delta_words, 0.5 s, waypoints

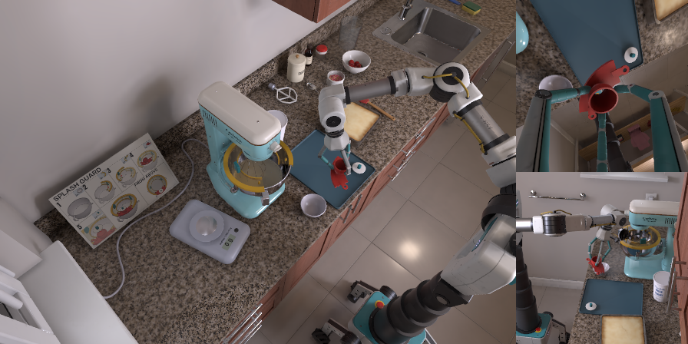R 311 1102 771, 28 96 -3, 95 -28 -13, 51, tips 0 -30 198, 27 17 199, -28 17 199. Base. Camera 1296, 0 83 56, 100 0 0

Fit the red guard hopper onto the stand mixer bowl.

R left 21 up 49 near 22 ccw 25 close 15t500519495i475483491m526486492 B500500500
